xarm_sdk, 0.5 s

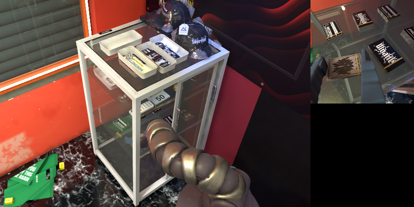R 220 696 24, 27 74 -62, 95 -29 7, 101. Camera -498 -210 1417, 47 54 -70, 78 -62 5
arm.set_servo_cartesian([219.9, 696.1, 24.2, 173.9, -51.4, 77.7])
arm.set_gripper_position(743)

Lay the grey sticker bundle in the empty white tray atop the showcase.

arm.set_servo_cartesian([219.8, 695.7, 31.2, 173.7, -51.5, 77.7])
arm.set_gripper_position(645)
